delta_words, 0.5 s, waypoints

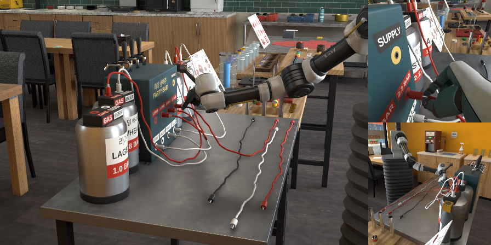R 0 483 1765, -55 75 36, 40 -14 91, 0, tips 13 38 124, 16 55 126, 6 44 66, -9 40 59, -21 40 54. Base. Camera 630, 0 30 95, 100 0 0

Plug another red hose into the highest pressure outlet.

R left 15 up 2 near 2 tipaway 0t504518493i504479492m500501497r499501498l500501498 B500500500
